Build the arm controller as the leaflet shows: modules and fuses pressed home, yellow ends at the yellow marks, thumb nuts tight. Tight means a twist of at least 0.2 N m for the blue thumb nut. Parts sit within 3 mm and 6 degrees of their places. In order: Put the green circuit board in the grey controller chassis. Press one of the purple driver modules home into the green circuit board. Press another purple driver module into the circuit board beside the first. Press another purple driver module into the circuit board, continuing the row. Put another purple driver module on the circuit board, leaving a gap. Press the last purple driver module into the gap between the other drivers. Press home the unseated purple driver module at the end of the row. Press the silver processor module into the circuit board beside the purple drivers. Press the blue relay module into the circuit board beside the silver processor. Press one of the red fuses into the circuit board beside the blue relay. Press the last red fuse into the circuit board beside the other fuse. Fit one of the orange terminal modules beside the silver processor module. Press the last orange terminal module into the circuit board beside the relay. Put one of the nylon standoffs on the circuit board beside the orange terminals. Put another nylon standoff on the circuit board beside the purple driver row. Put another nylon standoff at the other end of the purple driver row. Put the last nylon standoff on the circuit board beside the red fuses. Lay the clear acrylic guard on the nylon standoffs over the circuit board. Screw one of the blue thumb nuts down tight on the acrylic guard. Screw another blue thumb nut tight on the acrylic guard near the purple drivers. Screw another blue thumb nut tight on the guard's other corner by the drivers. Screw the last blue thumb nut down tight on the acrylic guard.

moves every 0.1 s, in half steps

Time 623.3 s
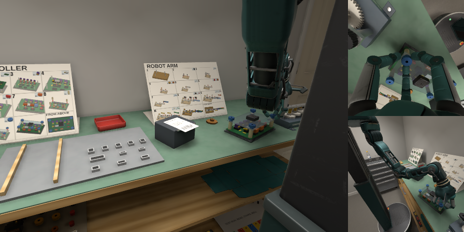C520 R611568450500600500427500432025t500479652i519511652m482510653e565529384

Rt500505500m504498500
R498500499500504500500t500505500m501500500
R500500500500506500500t500502499i497498499m504498498
R500502500500506500500t500505497i492495497m508495496
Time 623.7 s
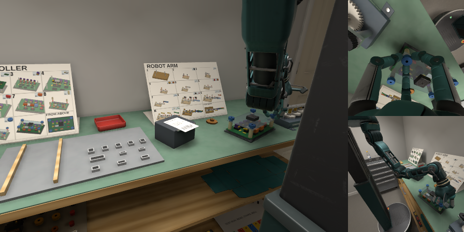C520 R611568450500600500424500435023t500482653i519511652m483510653e564529384

R498502499500514500500t500507496i490494496m511494495
R498500499500550500500
R498500499499586502500
R498500499500602500500t500508496m510494495
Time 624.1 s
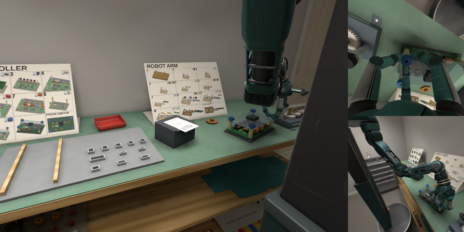C520 R611569450500600500404500474021t500482652i517510652m484509652e564527387

R498500499500606500500t500509496i491495496m511493494
R498500499500606500500t500510495i489494495m512493493
R497500500497604500500m513492493
R497500500497600500500
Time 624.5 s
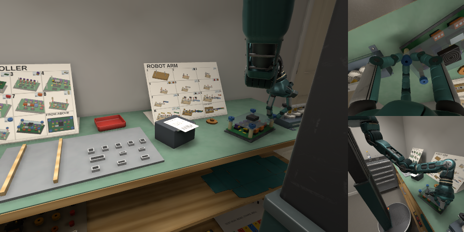C520 R611569450500600500413500549020t500483652i517510651m485509652e566516398

R497498500498592499500m512492493
R497498500500560500500m512492493
hold
R497498500499504502500
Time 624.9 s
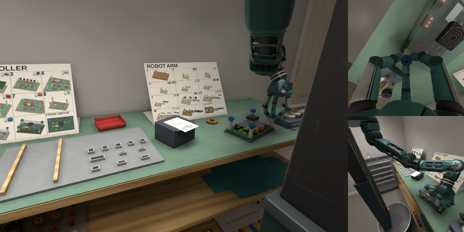C520 R611569450501600500436500577020t500483652i517510652m485509652e570505404

hold
hold
R497498500500496500500t500508497i491494496m510493495
Rt500503499i497498499m504497499
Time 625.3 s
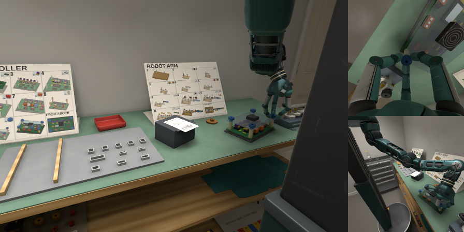C520 R611569449501600500435501576020t500482652i517510652m484509652e570504404

R497498500500494500500t500499500i501500500m499500500
R497500500502488501500
R499500502502454501500t500499499i502501499m499501499
R499500502500418500500t500499500i502501500m499501500
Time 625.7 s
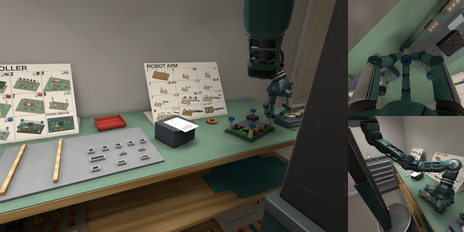C520 R611568450500600500419500558025t500480652i519511651m483510652e568509402

R497500500500400500500t500499499
R498500499500396500500m499501500
R501500498501396498500i499499500
R501500498501396498500
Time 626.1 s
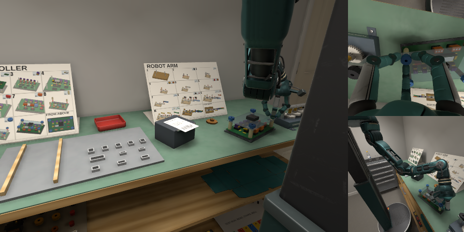C520 R611568450500600500401500484027t500479652i519511652m482510652e564523391

R501502498500394500500m499501500
R501500498500398500500
R503500500501434498500
Rt500499501
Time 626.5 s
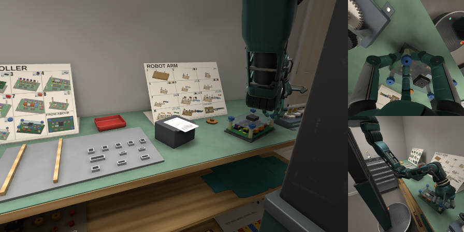C520 R611568450501600500427501432027t500479651i519511652m481511652e564529384

R500500500
hold
Rt500501500i501501501m501499500
Rt500505500m504498500
R500500500500504500500
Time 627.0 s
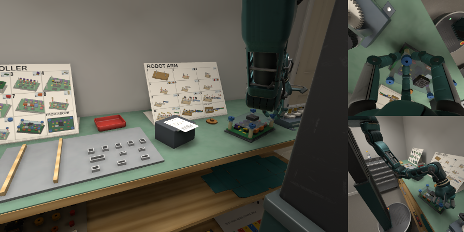C520 R611568450500600500427501432027t500478652i519511652m481511652e564529384

Rt500505500m504498500
R498500499500504500500t500501500i499500500m501500500
R498502499500506500500t500503499i495497498m505497498
R500502500499510502500t500505497i493496497m506496496
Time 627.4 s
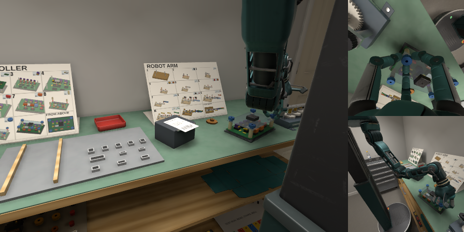C520 R611568450501600501424501435023t500482653i519511652m484509653e564529384

R500500500499542502500m506497497
R498500499500580500500t500506497i494496497m507496496
R498500499500600500500t500507497i493496497m508495496
R498500499500604500500t500508496i492495496m509494495
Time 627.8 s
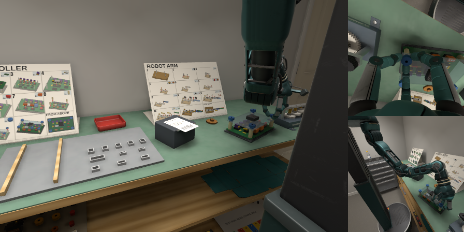C520 R611569450500600501402500479021t500482652i518510652m484509652e564525389

R498500499498606499500t500509496i490494496m510494495
R497498500498604499500t500510496i489494495m511493494
R497498500497602500500t500510496i489493495m512492494
R497498500499596502500
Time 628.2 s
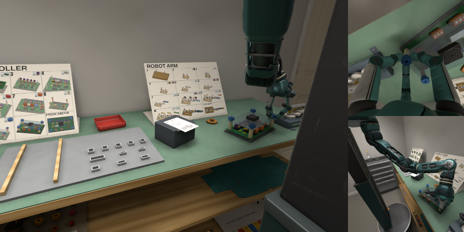C520 R611569450500600500416500554020t500482652i517510652m485509652e567513400

R497498500500566500500t500511495
R497498500500528500500m511493494
hold
hold
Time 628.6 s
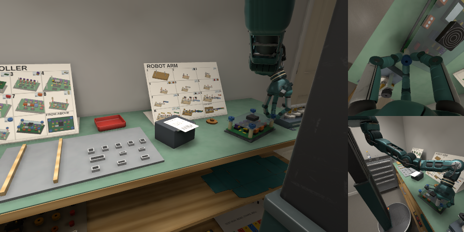C520 R611569450501600500436501577020t500482652i517510652m485509652e570505404

Rt500507497i493495497m508495496
R497498500500496500500t500502499i498499499m502499499
R497498500500494500500t500499500i501500500m499500500
R497500500500488500500t500499500i501501500m499501500
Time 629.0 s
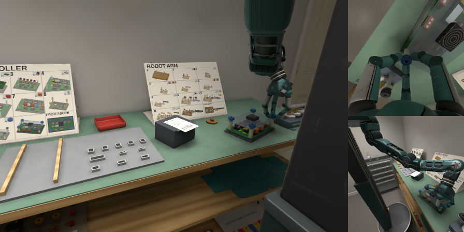C520 R611568450501600500434501575022t500481652i518510652m484509652e569505404

R497500500500456500500t500498500i502501500m499501500
R499500502500418503500m499501500
R499500502500400500500
R500500500501396498500t500500499i499500500
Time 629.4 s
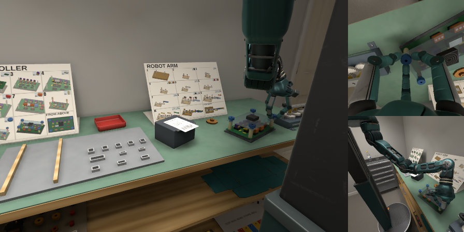C520 R611568450500600500403500524027t500479653i520511652m482510652e565517397

R500500497500394500500t500500499
R501500498500394500500
R501500498500394500500
R501500498501400498500
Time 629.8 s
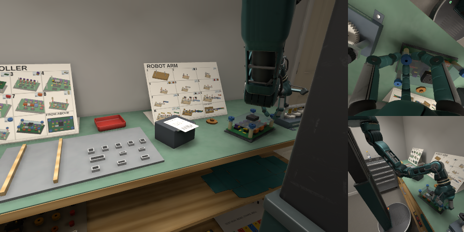C520 R611568450500600500415500447026t500479652i519511652m482510652e564527387

R503500500501436498500
R500502500500476500500
R500500500
hold
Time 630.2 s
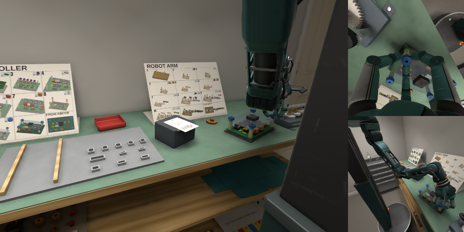C520 R611568450500600500427500432026t500479652i519511652m482510652e564529384

hold
hold
R500500500502502501500t500503501i501500500m504498500
R500502500500504500500
R498502499500504500500t500504500m504498500
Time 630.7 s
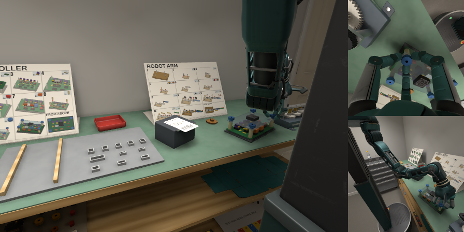C520 R611569450500600500426500433024t500481653i520511652m484509653e565529384

R498500499500504500500t500505500m499500500
R501500498500506500500t500502499i498499499m503498498
R501500498500512500500t500505497i493496497m507496496
R498500499500546500500t500504497
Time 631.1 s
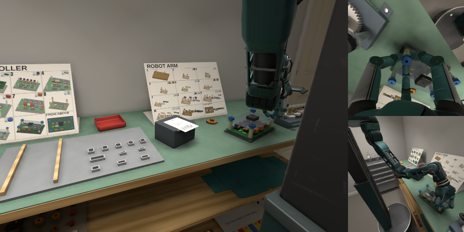C520 R611569450500600501420500440022t500482652i518510651m484509652e564529384

R498500499500584500500t500505498m508495497
R500500500500602500500t500507497m509495496
R498500499497604500500t500508497i493496497m510494496
R498500499497604500500t500509496i491495496m511493494
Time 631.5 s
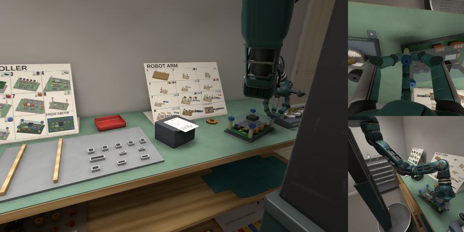C520 R611569450500600500401500511021t500482652i518510651m485509652e564523392

R498500499500604500500t500510496i490494496m512493494
R497498500500600500500t500511495i489493495m513492493
R497498500500594500500m513492493
R497498500498564499500m513492493
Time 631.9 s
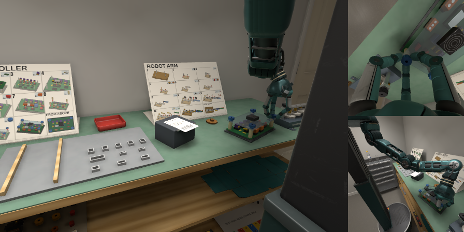C520 R611569450501600500432500573020t500482652i517510651m485509652e569508402

R497498500m513492493
R497498500499504502500t500508497i493496497m509494495
Rt500508496i492495496m510493494
Rt500510496i491494496m512492494
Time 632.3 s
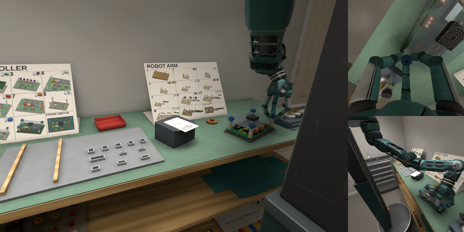C520 R611569450501600499436501577020t500482652i517510652m485509652e570504405

Rt500509496i491495496m511493494
R497498500502498501500t500504499i496498499m505497498
R497498500502496501500t500499500i501500500m499500500
R497500500500494500500t500499500m499501500
R497500500500490500500t500498500i502501500m499501500
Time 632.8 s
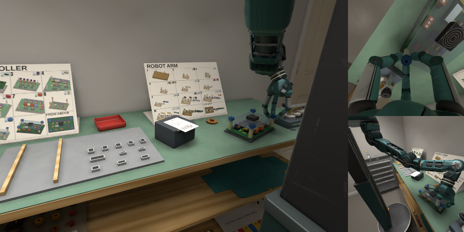C520 R611569450500600500435501576023t500481653i518511652m483510653e570505404

R497500500502462501500t500498500i502501500m498501500
R499500502502424501500
R500500500500402500500t500499499i499500500
R500500500501396498500
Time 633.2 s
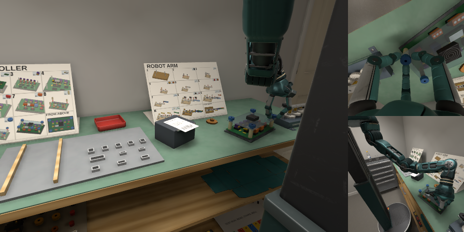C520 R611569450499600500407500536027t500478653i520511652m482511653e566516397

R500500500501396498500
R501500498501396498500
R501500498500394500500
R501500498500396500500
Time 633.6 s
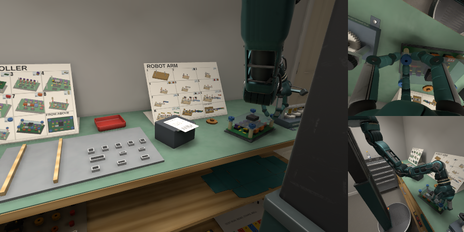C520 R611569450500600500409500460027t500478652i519511652m481511653e564527387

R503500500501426498500
R501500498501468498500
R500500500
hold
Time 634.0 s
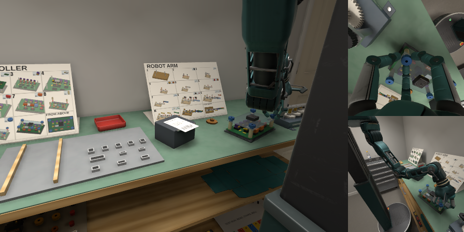C520 R611568450501600500427501431027t500478652i519511652m481511653e564529384

Rm501499500
R500500500500502500500t500504501i500500501m505497500
R498500499500504500500
R498500499499506502500t500504500m505497499
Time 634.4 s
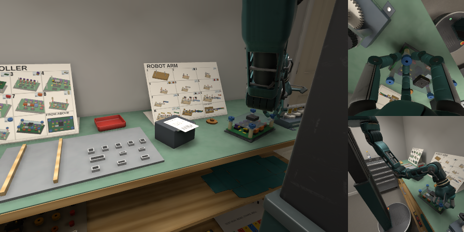C520 R611568450501600500426501432024t500481653i519511653m484509653e564529384

Rt500506499m500500499
R501502498500504500500t500505498i494497497m506497497
R501502498500506500500t500508497i489494495m511494495
R498500499500536500500t500507496i489494495m512493494
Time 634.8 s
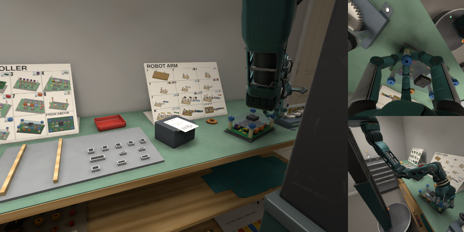C520 R611569450500600500424500435021t500482653i518510652m484509653e564529384

R498500499500574500500
R498500499500598500500t500508496i491495496
R498500499500604500500t500509496i490494495m512493494
R498500499498604499500t500511495i488493494m514492493
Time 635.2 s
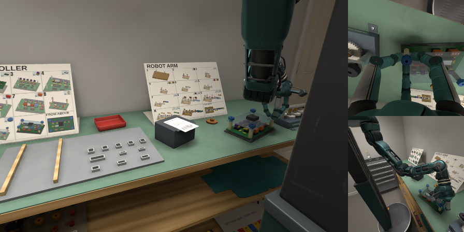C520 R611569450500600501400500495020t500482652i517510652m485509652e564524391

R498500499497604500500m514491492
R498500499499602502500t500511495
R497498500500598500500m514491492
R497498500498574499500
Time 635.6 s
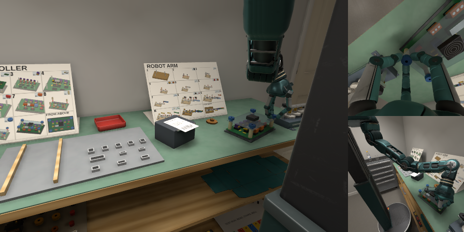C520 R611569450500600501424500565020t500482652i517510652m485509652e568510402

R497498500499536502500
hold
R497498500500500500500
hold
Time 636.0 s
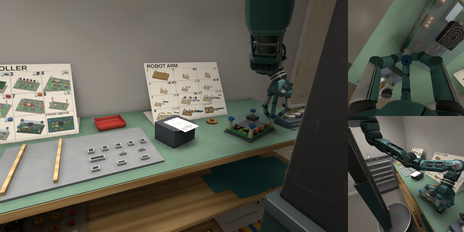C520 R611569450500600500436500577020t500482652i517510652m485509652e570504405

hold
Rt500506498i494496498m507495497
R497498500500496500500t500501500i500500501m501500500
R497498500500494500500t500499500i501500500m499500500
R497500500502486501500t500498499i501501499m499501499
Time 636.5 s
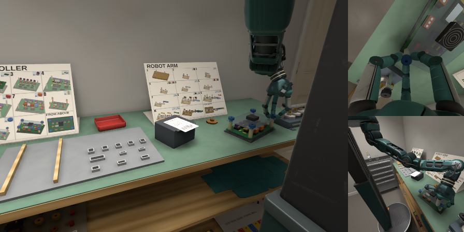C520 R611568450501600500434501576023t500481653i518511653m484509653e570505404

R497500500502454501500t500498499i502501499m499501499
R497500500500420500500t500498500i502501500m498501500
R499500502500400500500t500499500m498501500
R500500500500396500500i499500500
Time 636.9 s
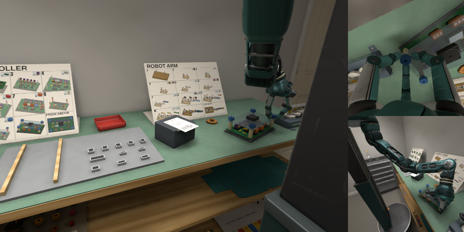C520 R611569450500600500406500533027t500478653i520511652m482510652e565517397

R501500498500394500500
R501500498501394498500
R501500498501396498500
R501500498500400500500m499500500
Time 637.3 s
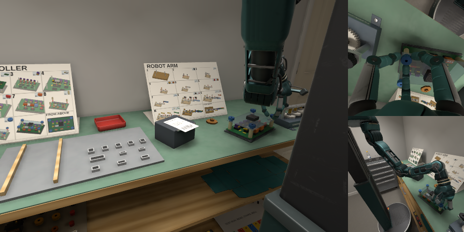C520 R611569450500600500410500456027t500478652i519511652m481511652e563527386

R501500498501434498500
R501500498503474500500
hold
hold
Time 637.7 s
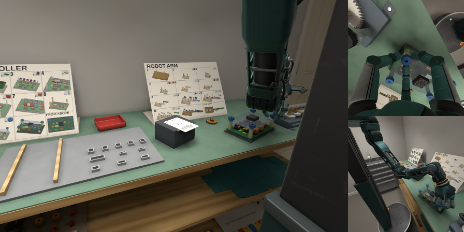C520 R611568450500600501427501431028t500478652i519511652m481511652e564529383

R500502500499504502500t500502500i499499500m502499500
Rt500505500i496498500m504498500
R499500502500504500500
R499500502500506500500t500505500i501500500m504498500
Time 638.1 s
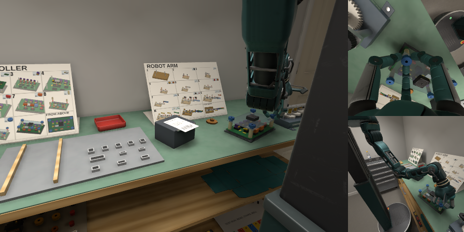C520 R611569450500600500426500433024t500481652i518510652m483510653e565529384

R497500500500506500500t500502499i497498498m503498498
R498500499500512500500t500505497i491495496m508495496
R498502499500546500500t500507496i488493495m509495495
R500500500500584500500i490494496
